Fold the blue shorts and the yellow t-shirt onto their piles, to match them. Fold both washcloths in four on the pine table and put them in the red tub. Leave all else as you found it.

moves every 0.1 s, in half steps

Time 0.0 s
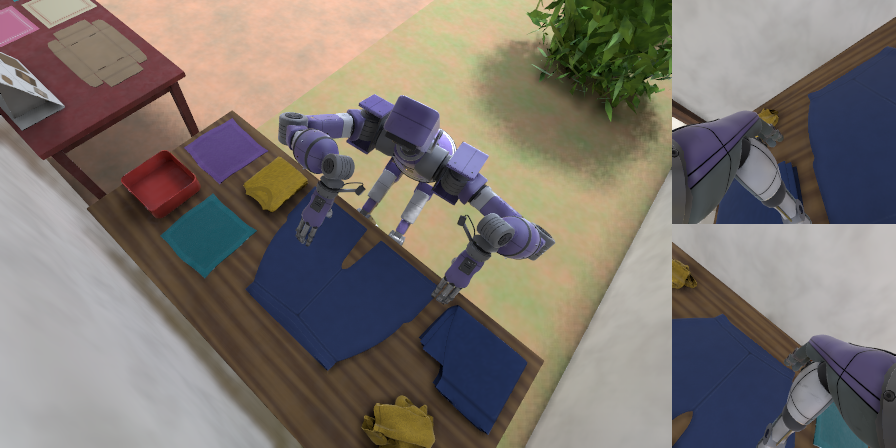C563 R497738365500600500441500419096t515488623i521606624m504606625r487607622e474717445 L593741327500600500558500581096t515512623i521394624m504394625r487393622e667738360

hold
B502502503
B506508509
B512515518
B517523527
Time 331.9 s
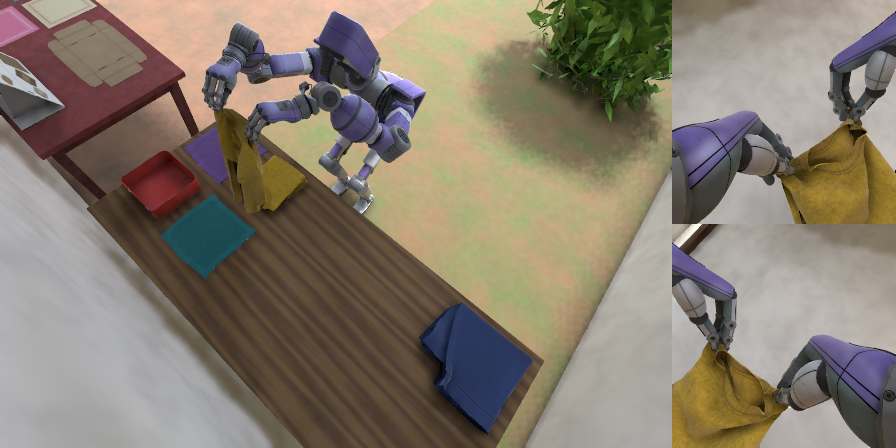C563 R425682430477571433477429433000t514544624i517557625m504554625r487549621e435725523 L451682408437571467563571533000t518453625i524444627m503449627r487453622e554714431

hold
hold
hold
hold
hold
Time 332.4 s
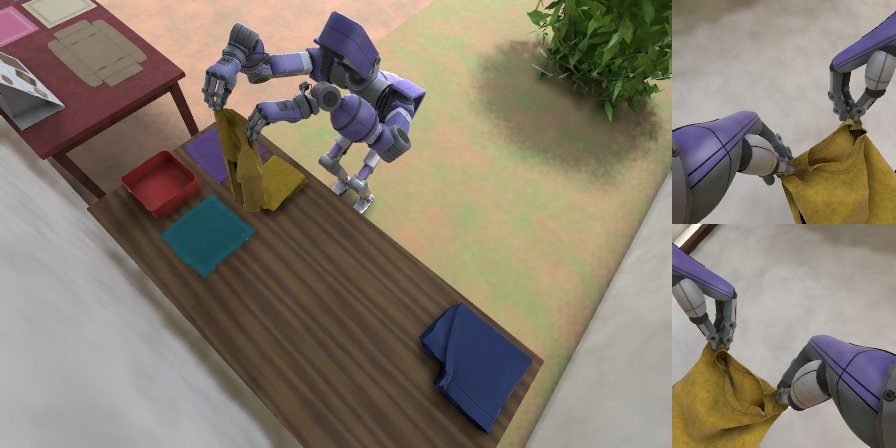C563 R425682430477571433477429433000t514544624i517557625m504554625r487549621e435725523 L451682408437571467563571533000t518453625i524444627m503449627r487453622e554714431

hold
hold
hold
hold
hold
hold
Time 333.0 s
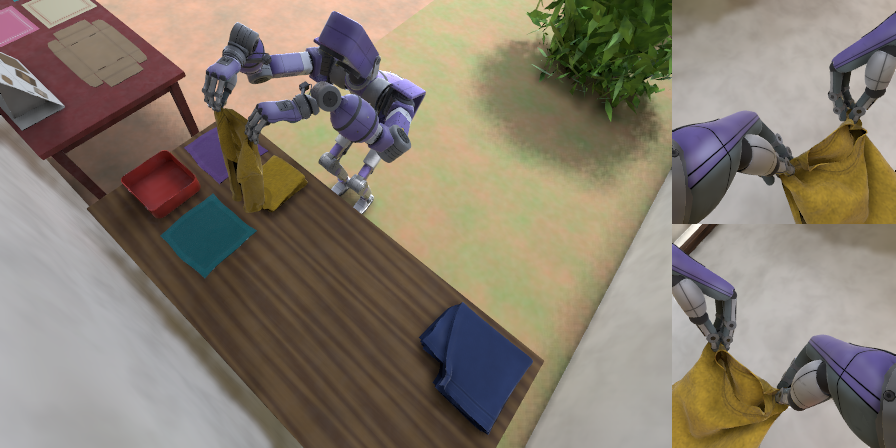C563 R425682430477571433477429433000t514544624i517557625m504554625r487549621e435725523 L451682408437571467563571533000t518453625i524444627m503449627r487453622e554714431

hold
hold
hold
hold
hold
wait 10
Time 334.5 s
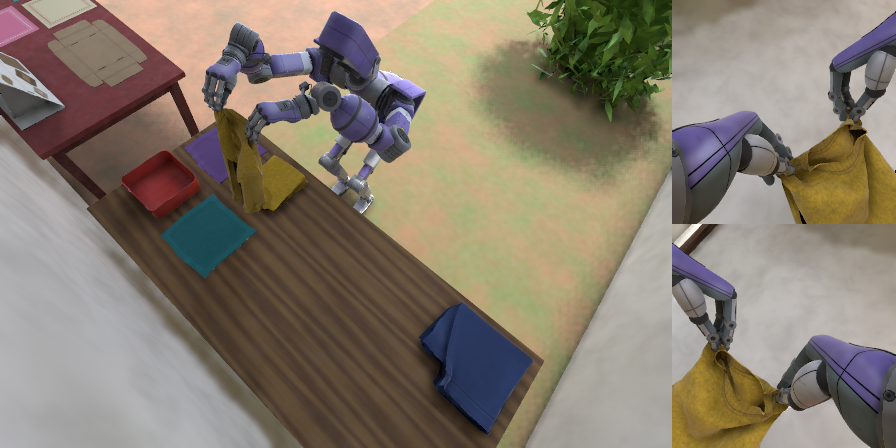C563 R425682430477571433477429433000t514544624i517557625m504554625r487549621e435725523 L451682408437571467563571533000t518453625i524444627m503449627r487453622e554714431

R502506509 L502506509
R505514518502500501500 L503512518501500498500
R507524525502502499500 L507520525501502496500
R510528530504502499500 L512526529
R515532527507500498500 L515530527503500497500
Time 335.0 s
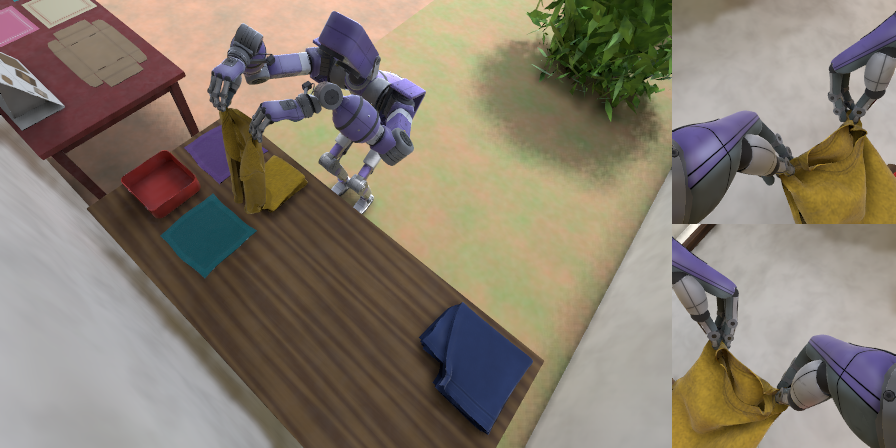C563 R427687436477572435476431432000t514544624i517557625m504554625r487549621e432729527 L453687414438572468564569533000t518453625i524444627m503449627r487453622e557716429

R518534524507500498500 L515534525504500495500
R518536522507500498500 L516536524504500493500
R516536524507500498500 L518536522504500493500
R518536524507500496500 L520534525502502492500
R520532523507500496500 L520532525502502492500
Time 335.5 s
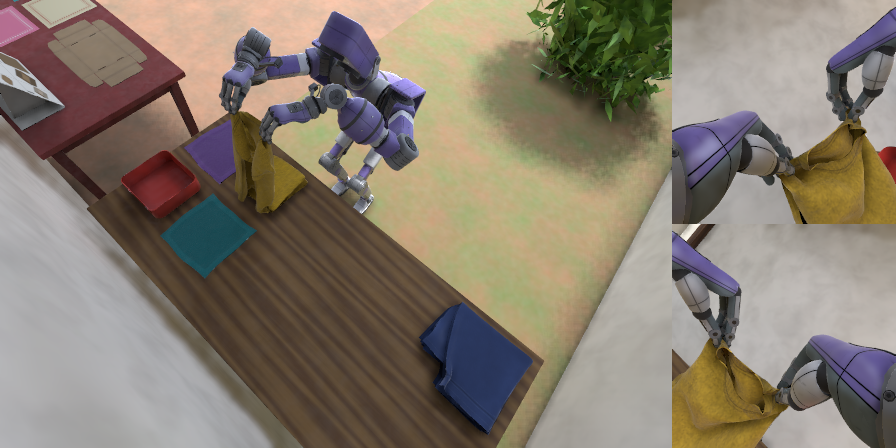C563 R432697443479577439475436428000t514544624i517557625m504554625r487549621e429735531 L458697421442576471568565534000t518453625i524444627m503449627r487453622e562719427

R522532523507498498500 L520534523504500493500e520506496
R520532525507498498500 L520532525504500493500e518504497
R520532525507500496500 L522532525504500493500e518504497
R522532525509500497500 L519532527504500493500e518504497
R522532525509500498500 L522532525504500493500
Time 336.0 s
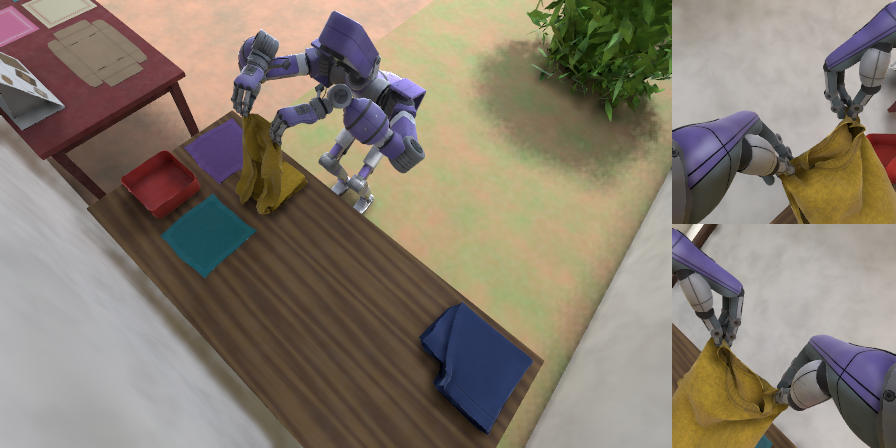C563 R438706450481581445474441424000t514544624i517557625m504554625r487549621e427739535 L464706428447581473572559537000t518453625i524444627m503449627r487453622e567721426

R522532525507500498500 L521530527504500493500
R522530523507500496500 L522530525504500493500
R522532525509500497500 L520532525502500492500
R522532525509500497500 L520532525503500490500
R522530525509498497500 L520532525505502489500
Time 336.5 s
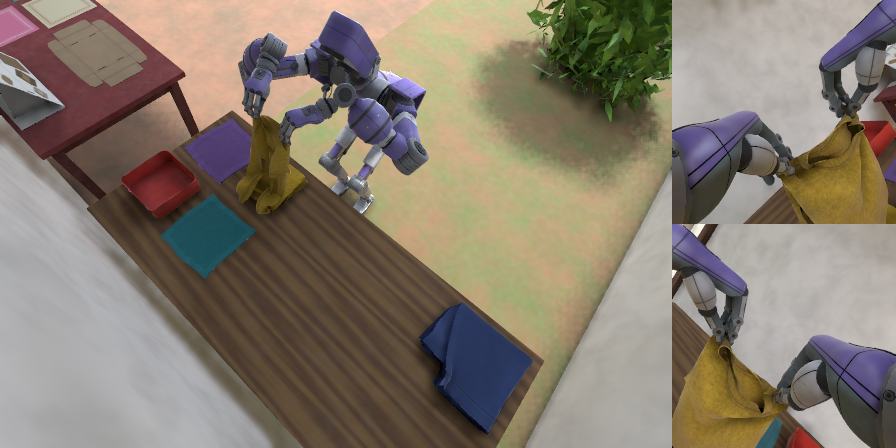C563 R444715457483585450472447420000t514544624i517557625m504554625r487549621e426742538 L469715435453585476576553539000t518453625i524444627m503449627r487453622e570722426

R522530523511498497500 L522530525505502489500
R522532523511500497500 L522532525505500489500
R520532525511500497500e496500513 L520530525505500491500
R520532525512498495500 L520532525505502489500
R522530525512498495500 L520530525505502489500
